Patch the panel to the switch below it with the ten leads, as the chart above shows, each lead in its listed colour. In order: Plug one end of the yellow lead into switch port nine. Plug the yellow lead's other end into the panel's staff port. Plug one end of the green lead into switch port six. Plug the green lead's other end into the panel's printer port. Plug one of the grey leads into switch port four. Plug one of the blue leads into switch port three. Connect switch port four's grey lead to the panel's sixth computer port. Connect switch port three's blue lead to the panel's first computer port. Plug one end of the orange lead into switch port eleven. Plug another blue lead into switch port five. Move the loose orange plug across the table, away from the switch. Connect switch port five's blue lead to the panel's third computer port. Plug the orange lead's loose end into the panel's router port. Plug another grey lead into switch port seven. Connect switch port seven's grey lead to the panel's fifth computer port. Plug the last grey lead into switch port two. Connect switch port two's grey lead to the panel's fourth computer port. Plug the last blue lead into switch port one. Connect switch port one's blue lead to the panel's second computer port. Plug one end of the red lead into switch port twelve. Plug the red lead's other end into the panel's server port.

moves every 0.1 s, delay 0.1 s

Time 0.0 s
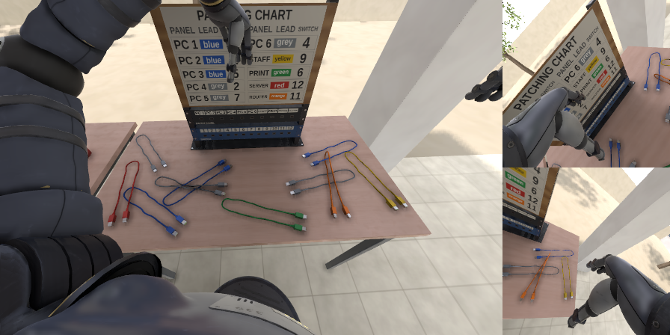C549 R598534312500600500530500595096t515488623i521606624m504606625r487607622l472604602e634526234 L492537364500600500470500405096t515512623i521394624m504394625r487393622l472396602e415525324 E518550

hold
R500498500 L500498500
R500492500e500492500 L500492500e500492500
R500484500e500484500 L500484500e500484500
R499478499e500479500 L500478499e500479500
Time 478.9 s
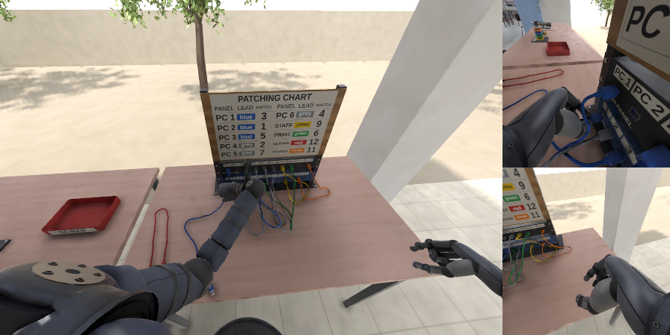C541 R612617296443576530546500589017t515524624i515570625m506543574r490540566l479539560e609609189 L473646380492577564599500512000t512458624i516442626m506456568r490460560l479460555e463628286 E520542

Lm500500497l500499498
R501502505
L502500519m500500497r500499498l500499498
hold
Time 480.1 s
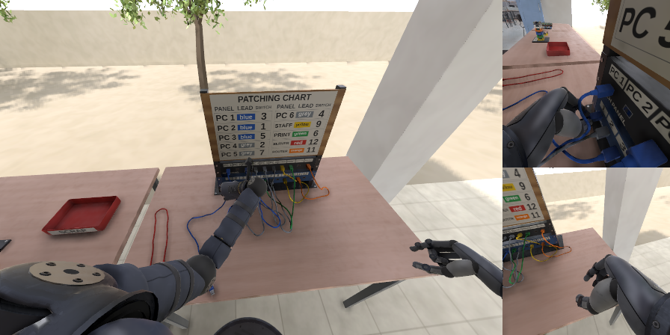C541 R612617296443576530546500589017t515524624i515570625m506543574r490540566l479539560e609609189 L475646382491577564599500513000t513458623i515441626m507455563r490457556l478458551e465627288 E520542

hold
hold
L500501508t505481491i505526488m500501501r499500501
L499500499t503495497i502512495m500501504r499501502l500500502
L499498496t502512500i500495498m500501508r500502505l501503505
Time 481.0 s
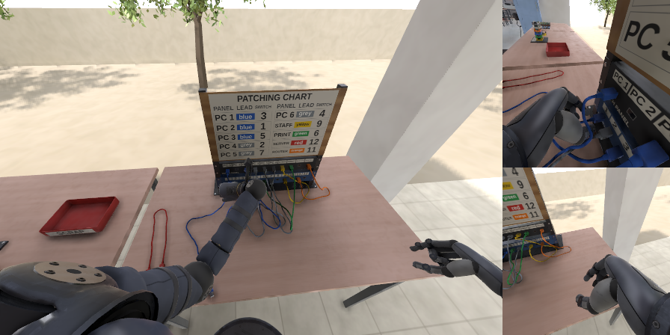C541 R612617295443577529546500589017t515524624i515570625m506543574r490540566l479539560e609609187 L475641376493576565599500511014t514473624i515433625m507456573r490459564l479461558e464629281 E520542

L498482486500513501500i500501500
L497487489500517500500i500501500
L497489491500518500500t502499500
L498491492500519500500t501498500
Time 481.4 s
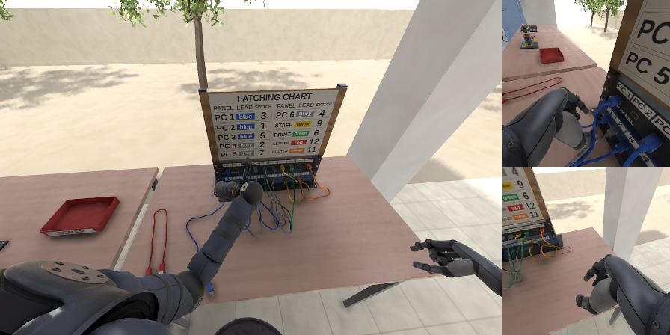C541 R612617295443577529546500589017t515524624i515570625m506543574r490540566l479539560e609609187 L475633369504576565600500494023t515481624i515430625m507457574r490460566l478461560e457631276 E520542

L498491492501519500500t501497500e464502493
L498491492501519500500t500497500e461500495
L498492492500519500500t500496500e466498494
L498492492500519499500t499497500
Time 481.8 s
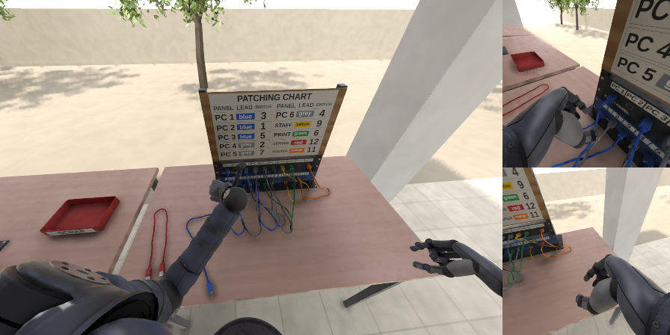C541 R612617295443577529546500589017t515524624i515570625m506543574r490540566l479539560e609609187 L475629365522575562594501465021t516479624i515430626m507457574r490460566l478461560e443632272 E520542

L498492492500519499500
L497492492500519500500
L497492492500519500500
L498492493500519500500
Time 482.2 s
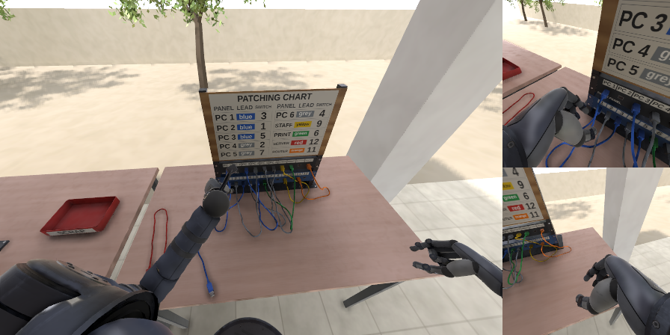C541 R612617295443577529546500589017t515524624i515570625m506543574r490540566l479539560e609609187 L475625361540575553580500440018t515476624i515430626m507457574r490460566l478461560e429631269 E520542

L498492493500519500500e464487498
L498493492500519499500e462484498
L498493491500519499500
L498494491500519500500
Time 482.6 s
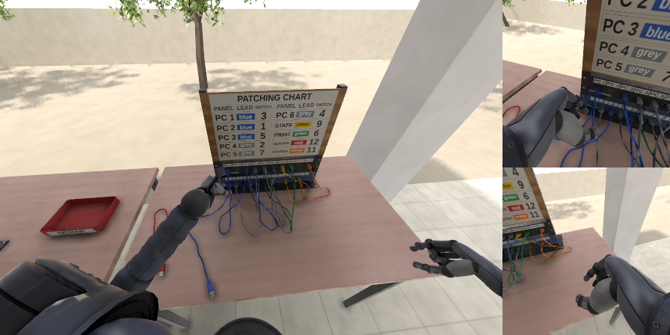C541 R612617295443577529546500589017t515524624i515570625m506543574r490540566l479539560e609609187 L475622357553575539559500420018t515476624i515430626m507457574r490460566l478461560e414626267 E520542

L498494491500520500500
L498495491500520499500
L498496491500519499500
L498497491500519500500
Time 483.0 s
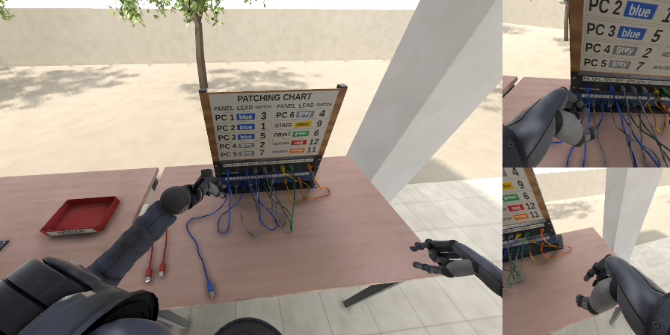C541 R612617295443577529546500589017t515524624i515570625m506543574r490540566l479539560e609609187 L474620353563575522533500406018t515476624i515430626m507457574r490460566l478461560e400617266 E520542

L498497490500519500500
L497498489500519499500
L497500488500519499500
L497501485499519500500
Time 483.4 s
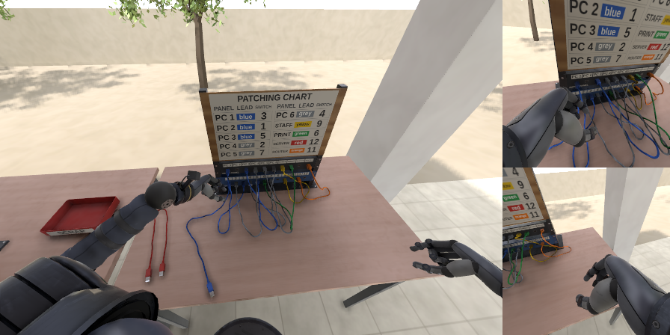C541 R612617295443577529546500589017t515524624i515570625m506543574r490540566l479539560e609609187 L474618347567575503505500400018t515476624i515430626m507457574r490460566l478461560e387604266 E520542

L496503482499519500500
L496504481500519499500
L496506481500519499500
L496507481500519499500
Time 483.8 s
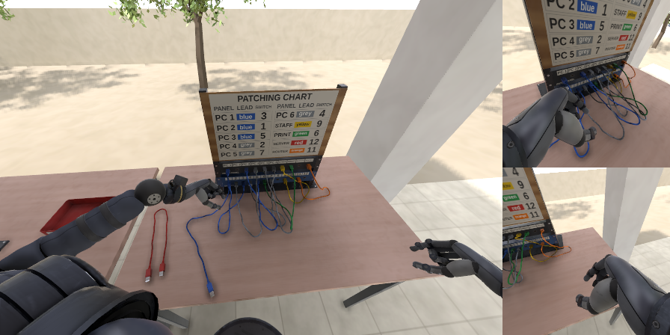C541 R612617295443577529546500589017t515524624i515570625m506543574r490540566l479539560e609609187 L472620339565574484476500403018t515476624i515430626m507457574r490460566l478461560e378591266 E520542

L496508482500520499500
L496509482499520500500
L496510482499519500500
L496510482500519500500
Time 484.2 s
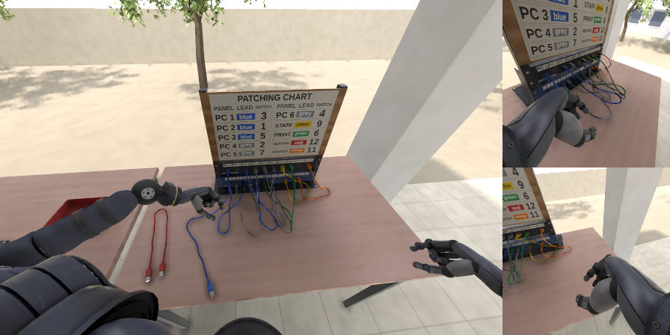C541 R612617295443577529546500589017t515524624i515570625m506543574r490540566l479539560e609609187 L470623331558574466449500414018t515476624i515430626m507457574r490460566l478461560e376586267 E520542

L497510482500520500500
L497511482500520500500
L496512480499519500500
L493517471499515499500
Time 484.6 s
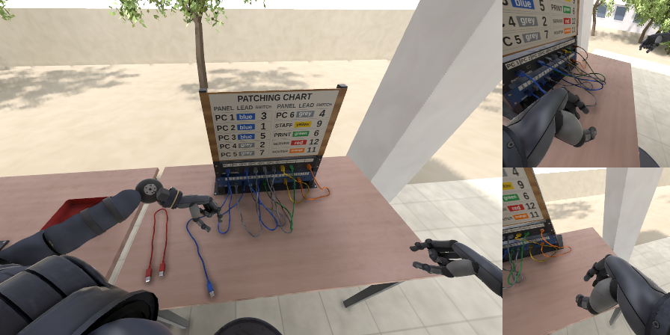C541 R612617295443577529546500589017t515524624i515570625m506543574r490540566l479539560e609609187 L468628322546574450426500432018t515476624i515430626m507457574r490460566l478461560e378589269 E520542

L490522462499510499500
L490526456500508500500
L490529455500507500500
L493531460499506500500
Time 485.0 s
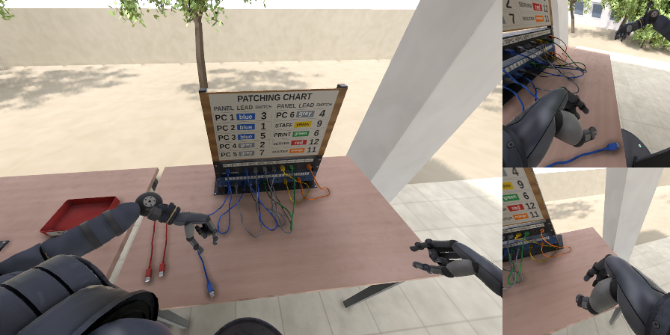C541 R612617295443577529546500589017t515524624i515570625m506543574r490540566l479539560e609609187 L464637306537573442415500447018t515476624i515430626m507457574r490460566l478461560e377591262 E520542

L496531467499505500500
L499526477
L501519487
L501509495
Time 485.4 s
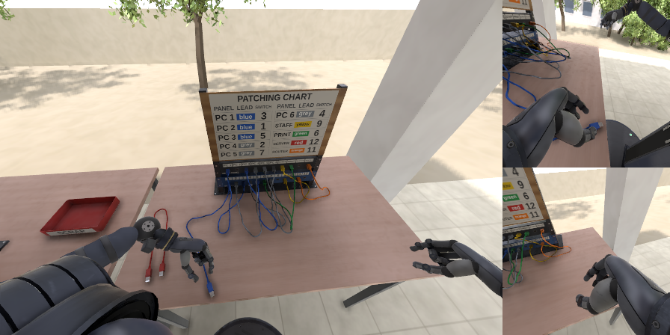C541 R612617295443577529546500589017t515524624i515570625m506543574r490540566l479539560e609609187 L462650291533572439412500452018t515476624i515430626m507457574r490460566l478461560e378593252 E520542

L500502499
hold
hold
L506514496
L511526492500499500500
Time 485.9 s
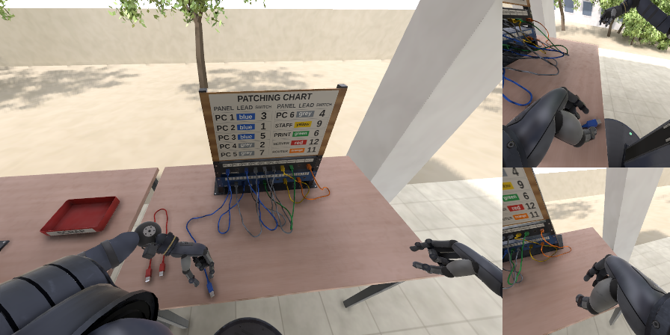C541 R612617295443577529546500589017t515524624i515570625m506543574r490540566l479539560e609609187 L463652290533572439412500453018t515476624i515430626m507457574r490460566l478461560e379594251 E520542

L508525494
L503518497500498500500
L501509498
hold
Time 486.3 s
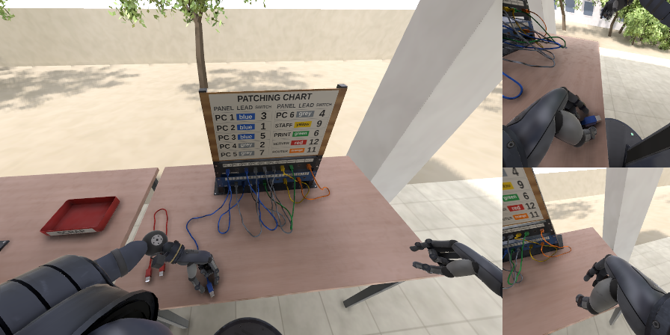C541 R612617295443577529546500589017t515524624i515570625m506543574r490540566l479539560e609609187 L466662288534572439413500451018t515476624i515430626m507457574r490460566l478461560e382600249 E520542

hold
Lt499496500i500505500
hold
Li500506500
Lt499496500i500506500
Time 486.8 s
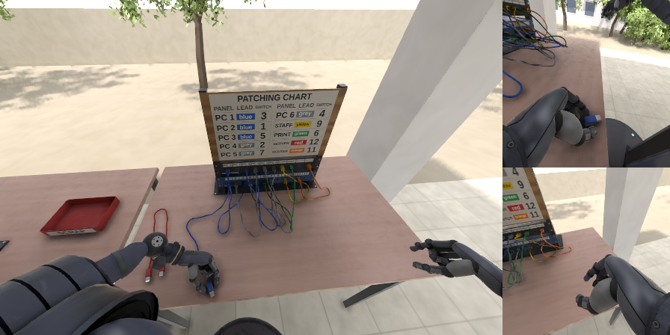C541 R612617295443577529546500589017t515524624i515570625m506543574r490540566l479539560e609609187 L466662288535572440413500451014t516474624i515433626m507457574r490460566l478461560e383600249 E520542

Lt499496500i500506500
Lt499496500i500507500
L499502500t499495500i500508499
Lt499495500i501508499
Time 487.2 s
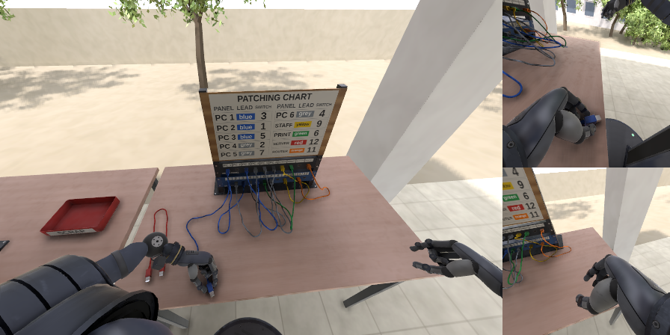C541 R612617295443577529546500589017t515524624i515570625m506543574r490540566l479539560e609609187 L466662288535572440413500451008t516470625i516438626m507457574r490460566l478461560e383600249 E520542

Lt499499499
Lt500492497i502510497m500500499r500500499l501500499
Lt500485495i503516494m500500497r500500497l501500497
Lt501479493i503521491
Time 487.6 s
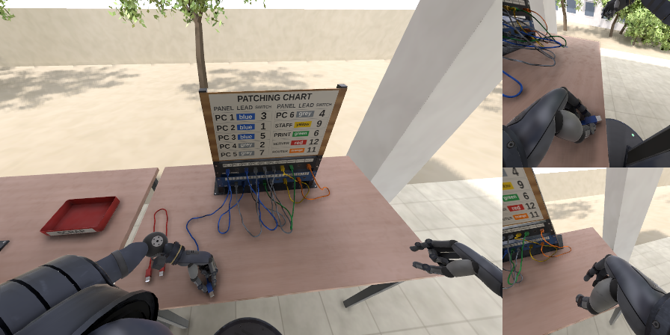C541 R612617295443577529546500589017t515524624i515570625m506543574r490540566l479539560e609609187 L466662288535572440413500451005t516469624i516442626m507456574r490460566l478461559e383600249 E520542

Li503519492m500500497r500500497l501500497
Lm500500497r500500497l501500498
Lm500500497l501499498
Li501519492m500500497r500500497l500500498
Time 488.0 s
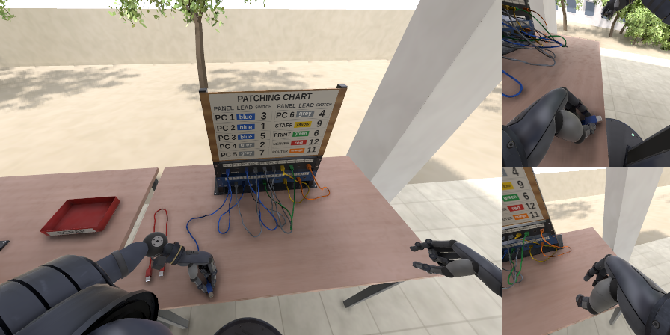C541 R612617295443577529546500589017t515524624i515570625m506543574r490540566l479539560e609609187 L466662288534572439413500451004t517468624i518443626m507456570r490460562l479461556e383600249 E520542

hold
Lm500500497r500499497l500500498
hold
Lm500500497r500499498l500499498
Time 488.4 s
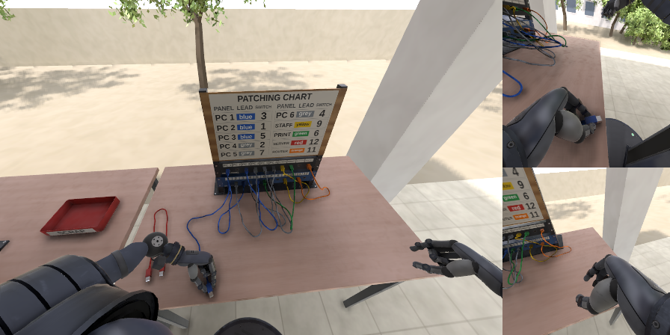C541 R612617295443577529546500589017t515524624i515570625m506543574r490540566l479539560e609609187 L466662288534572439413500451004t516468624i516443626m507456567r490460559l479460554e383600249 E520542

L499495502
L499483506m500499498r500499499l500499499
L499473516500498500500t502483495i503516494m500499498l500499499
L499471528500493500500t501489497i502511496r499499499
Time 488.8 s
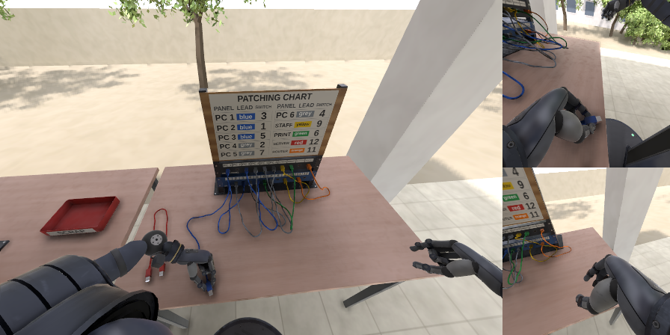C541 R612617295443577529546500589017t515524624i515570625m506543574r490540566l479539560e609609187 L466659289534572440413500451004t516468624i516443626m507456564r490459557l478459552e382599250 E520542

L498473536501488500500t501490497i501509497r499499499l500499499
L497477539501484501500
L497482540500481501500r500499499
L497485541501481500500
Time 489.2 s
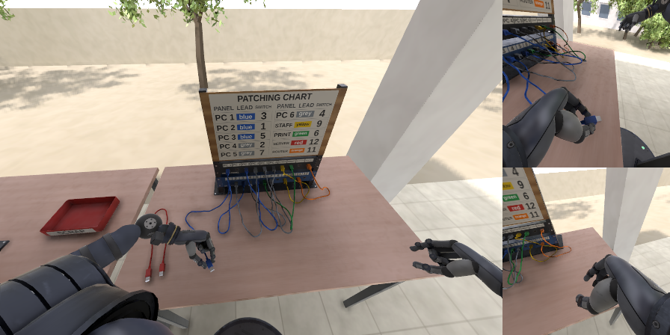C541 R612617295443577529546500589017t515524624i515570625m506543574r490540566l479539560e609609187 L465648303543573447422500437005t516468624i516442626m507455563r490458556l478458551e379595253 E520542

L498487540501481500500
L499489538501481500500
L499492532501481501500e498496505
L499493525500481501500
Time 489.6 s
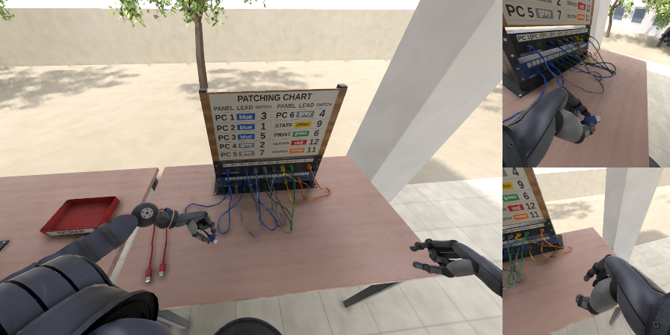C541 R612617295443577529546500589017t515524624i515570625m506543574r490540566l479539560e609609187 L464642321556573462443500418005t516468624i516442626m507455563r490457556l478458551e379595255 E520542

L501494521500481500500t502488497i502512496
L502494520501480500500t501490498i501510497
L503495519500480501500
L506495519500481501500t501490497
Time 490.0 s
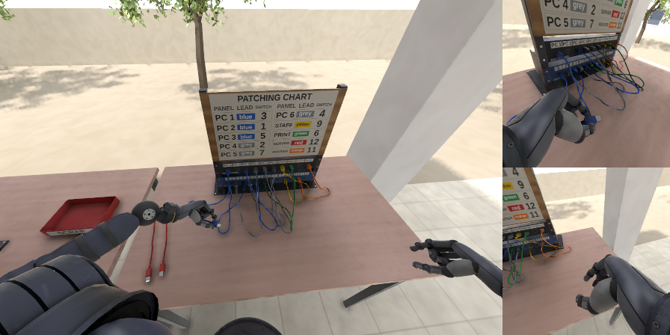C541 R612617295443577529546500589017t515524624i515570625m506543574r490540566l479539560e609609187 L465639333564574480470500405005t516468624i516442626m507455563r490457556l478458551e379594256 E520542

L511497515500481500500i502510497
L517498509500481500500
L521499503500481501500
L523500501501480501500
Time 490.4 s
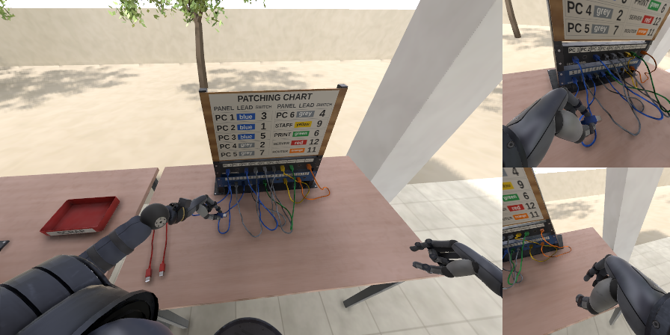C541 R612617295443577529546500589017t515524624i515570625m506543574r490540566l479539560e609609187 L470638340567574498498499400005t516468624i516442626m507455563r490457556l478458551e388607252 E520542

L523499502501480501500
L522497505500481501500
L517495507500481501500
L511493509500481501500
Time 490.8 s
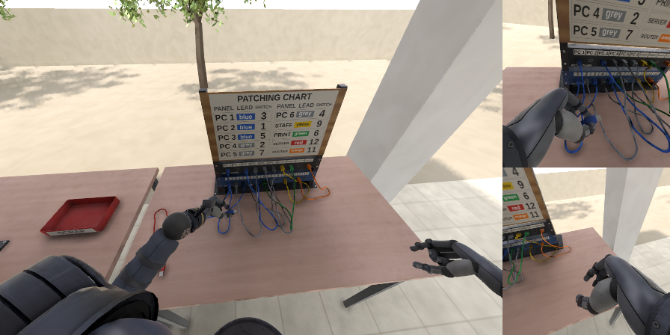C541 R612617295443577529546500589017t515524624i515570625m506543574r490540566l479539560e609609187 L479637342564575518527500404005t516468624i516442626m507455563r490457556l478458551e412626245 E520542

L507492510500481501500e543515503
L505491511500481501500e529510512
L503491511500481501500e519506519
L503492512500481501500e514504524
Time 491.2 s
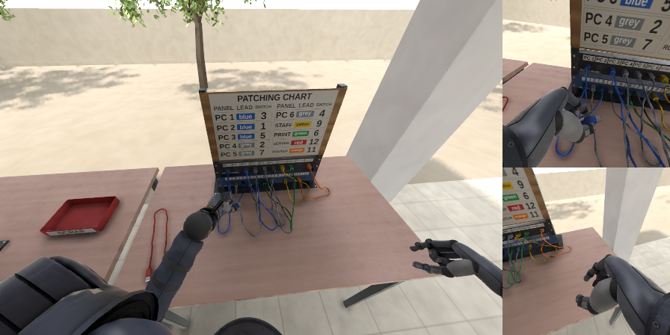C541 R612617295443577529546500589017t515524624i515570625m506543574r490540566l479539560e609609187 L483633347556575535553500415005t516468624i516442626m507455563r490457556l478458551e431633246 E520542

L503492512500481500500e513502528
L503491512500481500500e513501531
L503491512499481501500e514499534
L503492513499481501500e514497536
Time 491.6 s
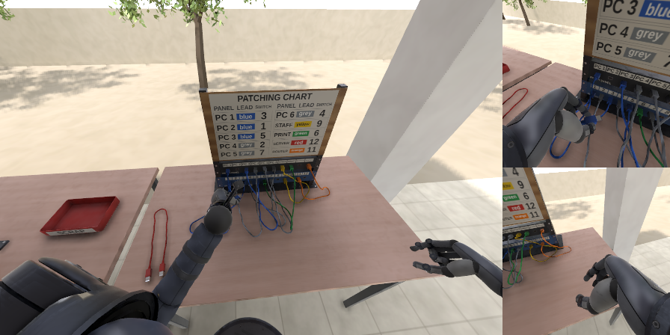C541 R612617295443577529546500589017t515524624i515570625m506543574r490540566l479539560e609609187 L484629352543575550576500434005t516468624i516442626m507455563r490457556l478458551e437634258 E520542

L502493513500481500500e518497532
L502493513500481500500e527498525
L503492513499482500500
L503493514499482500500
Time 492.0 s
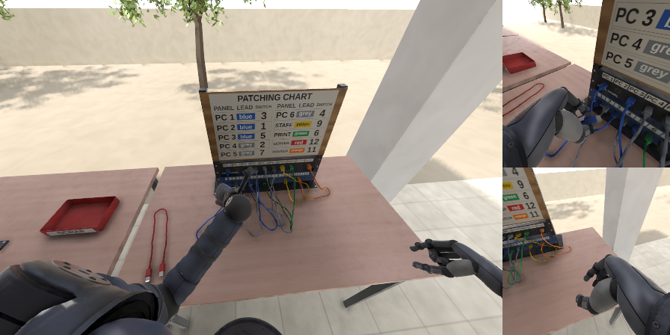C541 R612617295443577529546500589017t515524624i515570625m506543574r490540566l479539560e609609187 L484626358527576560591500459005t516468624i516442626m507455563r490457556l478458551e445633271 E520542

L502494514500481500500
L502495514500481501500
L502496515499481500500e528488522
L502497516499481500500e520485528
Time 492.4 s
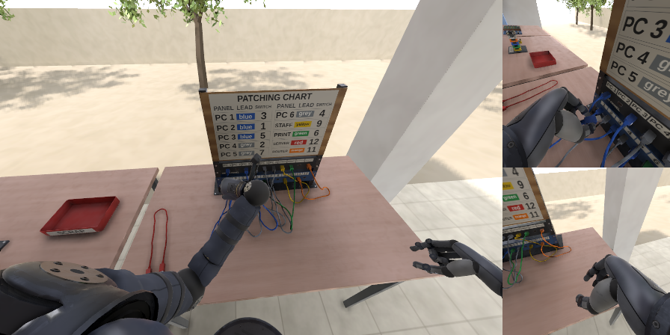C541 R612617295443577529546500589017t515524624i515570625m506543574r490540566l479539560e609609187 L484623365509576564599500486005t516468624i516442626m507455563r490457556l478458551e460630279 E520542

L501500519500484500500e513485528
L499504524500490500500e509487523
L498505523
L498502517500499500500
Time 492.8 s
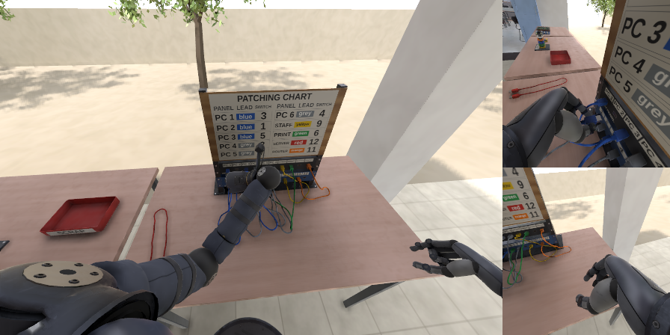C541 R612617295443577529546500589017t515524624i515570625m506543574r490540566l479539560e609609187 L484624373494576564600500510005t516468624i516442626m507455563r490457556l478458551e466624291 E520542

L499500510
L500499505
L500500503
hold
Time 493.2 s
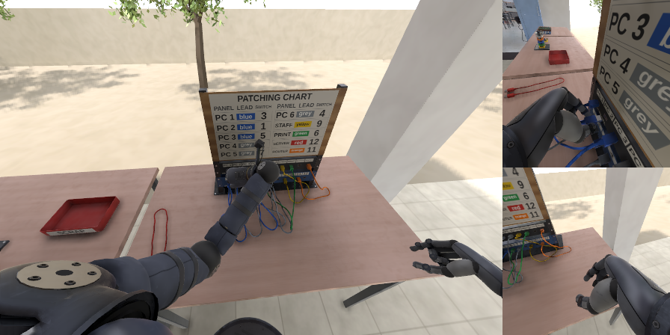C541 R612617295443577529546500589017t515524624i515570625m506543574r490540566l479539560e609609187 L484624379493576564599500511005t516468624i516442626m507455563r490457556l478458551e468622294 E520542

hold
hold
hold
L501498500
L501497501
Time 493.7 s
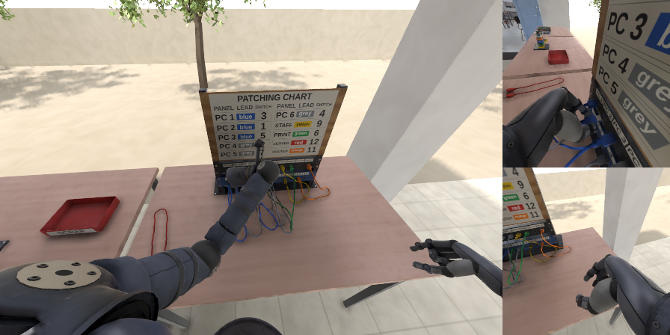C541 R612617295443577529546500589017t515524624i515570625m506543574r490540566l479539560e609609187 L484624379493576564599500511005t516468624i516442626m507455563r490457556l478458551e468622294 E520542

L501498502
L500499503
L499500504
L499500504
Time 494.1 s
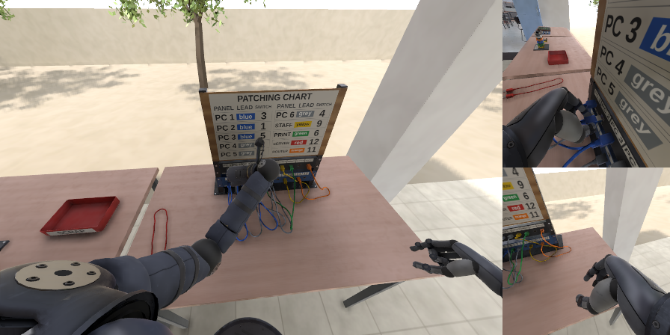C541 R612617295443577529546500589017t515524624i515570625m506543574r490540566l479539560e609609187 L484623380493576564599500511005t516468624i516442626m507455563r490457556l478458551e468621295 E520542

L500500505
L500499506
L501500506
L501500506t502490497i501512496
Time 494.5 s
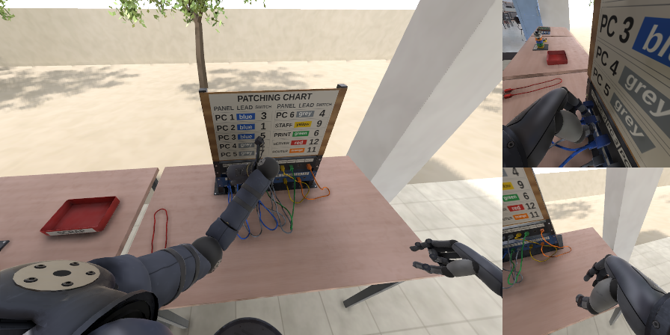C541 R612617295443577529546500589017t515524624i515570625m506543574r490540566l479539560e609609187 L484623382493577564599500511005t516468624i516441626m507455563r490457556l478458551e469620296 E520542

L501500505t503488497i502514495
Lt503486496i503515494
L500500503t503484495i503517493
Lt503483494i503519492
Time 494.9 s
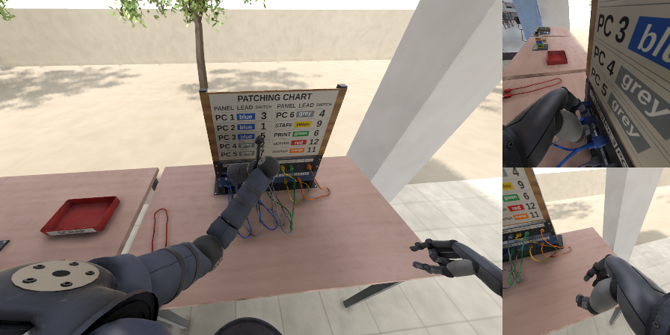C541 R612617295443577529546500589017t515524624i515570625m506543574r490540566l479539560e609609187 L484623383493577564599500511004t516467624i516442626m507455563r490457556l478458551e469620297 E520542

Lt503481493i503520492
Lt502485495i502515494
L500500501t501495499i501505499
Lt500501500i500499500
L500500500t500503500i500498500
L501500499t501504500i500497499
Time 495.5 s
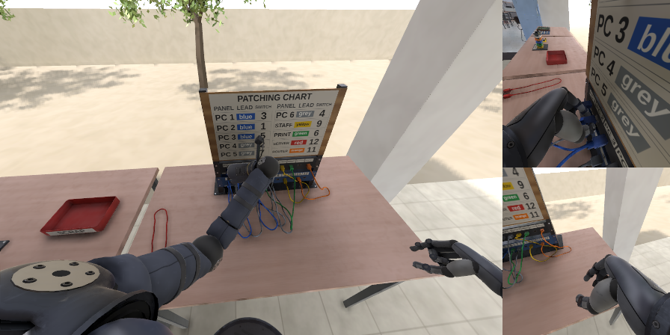C541 R612617295443577529546500589017t515524624i515570625m506543574r490540566l479539560e609609187 L484623383493577564599500511005t516468624i516441626m507455563r490457556l478458551e469620297 E520542

L501502491501500500500
L501503484t500501500
L501502488501500500500t499499500i499497500m500500502r500501502l500501501
Li499498500r500503503
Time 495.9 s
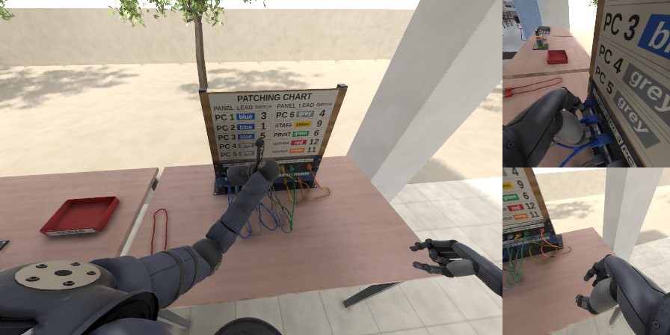C541 R612617295443577529546500589017t515524624i515570625m506543574r490540566l479539560e609609187 L484624380493576565599500511010t516471624i516438625m507455563r490457556l478458551e468622294 E520542

L500501500m500501507r500502506l501502505
Lm500501504r500501504l501501504
Lt499496500i500504500m499501509r500500507l501502507
L499499499t500495500
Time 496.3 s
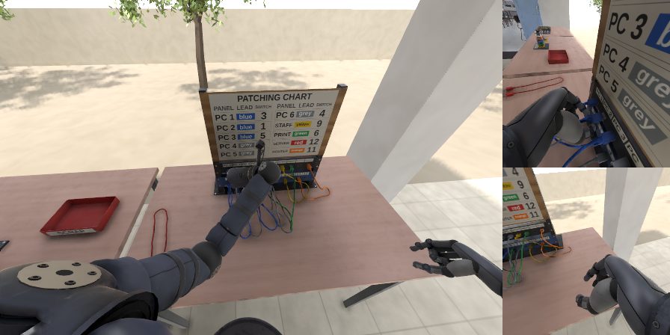C541 R612617295443577529546500589017t515524624i515570625m506543574r490540566l479539560e609609187 L485624379493576565599500511010t515470624i515435625m507456568r490460561l478460555e468622293 E520542

Li501505500
Lt500496500i501505500
Lt500496500i501505500
Li500505500
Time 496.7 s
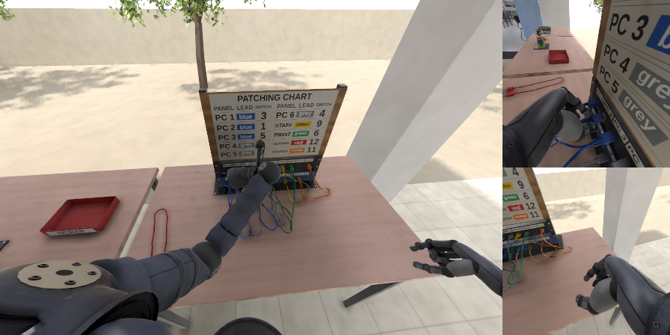C541 R612617295443577529546500589017t515524624i515570625m506543574r490540566l479539560e609609187 L484624379493576565599500511002t515465624i516441625m506457574r490460566l479461559e468622293 E520542

Lt500495500i499500500
Lt501495498i501505498
Lt502486495i503515494m500500497r500500498l500499498
Lt502483493i504519492r500500497l501500497
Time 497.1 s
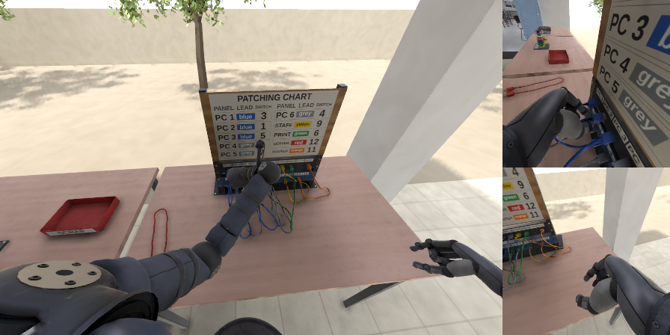C541 R612617295443577529546500589017t515524624i515570625m506543574r490540566l479539560e609609187 L484624379493576565599500511000t515463625i516442626m506457575r490460566l479461559e468622293 E520542

Lt501489496i502512496m500500497l501499497
Lt501488496i501513495m500500497r500500497l501499497
Lt501486495i500515494m500500497r500500497
Lt501490497i501512496m500500497l500500498
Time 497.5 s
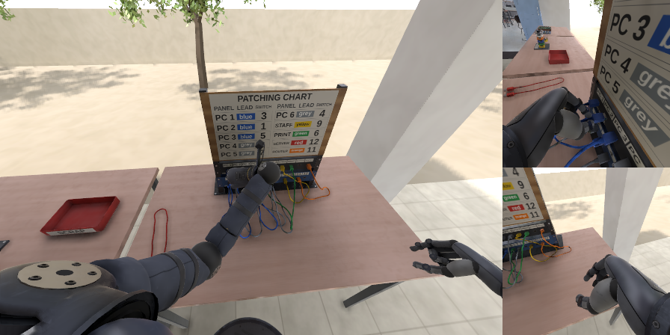C541 R612617295443577529546500589017t515524624i515570625m506543574r490540566l479539560e609609187 L484624379493576565599500511000t516462624i517444625m506457571r490460563l479460556e468622293 E520542

Lm500500497r500500497l500500498
Lm500500497l500500498
L500500501t501489496m500500497r500499497l500499498
L501500504
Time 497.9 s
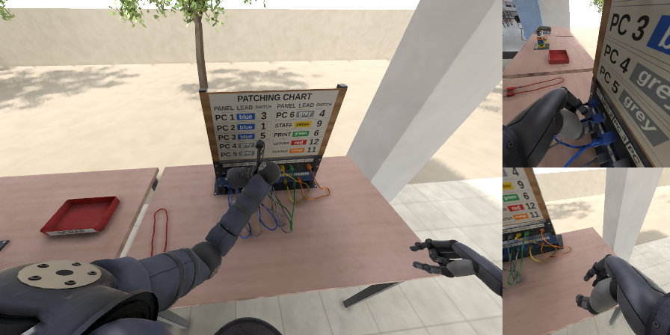C541 R612617295443577529546500589017t515524624i515570625m506543574r490540566l479539560e609609187 L484624379493576565599500511000t515462624i517444626m506456567r490460559l479460553e468622293 E520542

L501500507t501487496i501513495m500500497r500499498l500499499
L501500511t502485495i502516494m500499498r500499499l500499499
L501500515t503482493i504518492
L502500517t503480492i504521491m500499499r499499499
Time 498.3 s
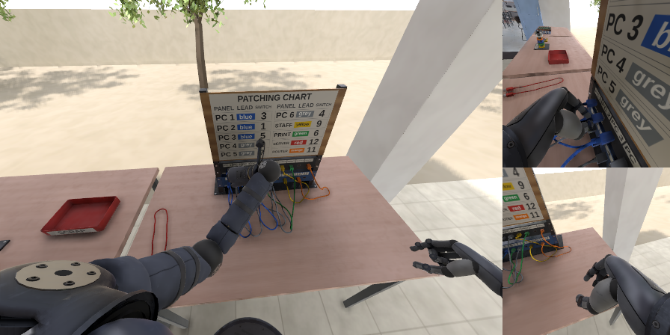C541 R612617296443577530546500589017t515524624i515570625m506543574r490540566l479539560e609609188 L485624381493576565599500511000t514462624i516444626m506456564r490459557l478459551e469621295 E520542

L502500517t503478491i503524489r499499499
L502499520t502476490i501525488r500499499
Lt504476490r500499499
hold
